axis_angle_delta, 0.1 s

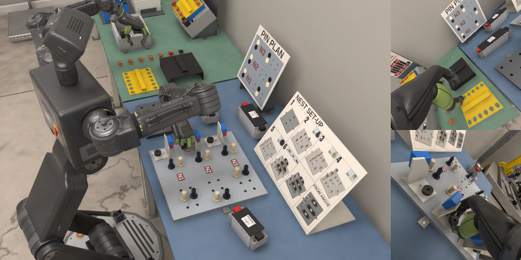R 369 -120 24, -8 1 -100, -1 -100 0, 17, tips 10 29 124, 25 61 125, 6 63 125, -9 40 61, -21 39 54. L 445 375 219, 0 -1 -100, -94 35 0, 34, tips 15 -23 124, 24 -72 125, 6 -71 125, -10 -40 66, -21 -39 59. Base. Camera -232 -1077 1174, 41 60 -69, 82 -57 0

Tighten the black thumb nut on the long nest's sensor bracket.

right position: -0.1 -0.1 0.0; rotation: 0.03 0.20 -0.98 9.2; gripper: 0.3; thumb: 1.1 3.1 -1.3; index: -0.3 -1.4 -0.5; middle: -0.1 -1.6 -0.7; ring: 0.0 0.0 -0.2; little: 0.0 0.0 -0.1
left position: 0.0 0.0 0.0; rotation: -0.13 -0.99 0.08 0.1; gripper: 3.4; thumb: 0.0 0.0 0.0; index: 0.0 0.0 0.0; middle: 0.0 0.0 0.0; ring: 0.0 0.0 0.0; little: 0.0 0.0 0.0
base: 0.0 0.0 0.0
